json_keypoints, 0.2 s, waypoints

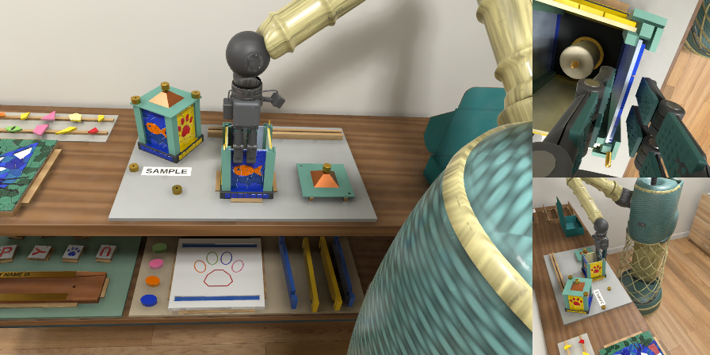R 628 -113 1002, -1 1 -100, -77 64 1, 24. Camera 102 356 1512, 53 -56 -64, -68 -73 7
{"arm": {"points": [628.4, -113.3, 1121.5, 644.7, -126.7, 1001.3, 610.8, -98.7, 1001.7]}}

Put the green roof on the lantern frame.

{"arm": {"points": [627.8, -115.9, 1146.3, 644.2, -129.3, 1026.1, 610.3, -101.2, 1026.4]}}
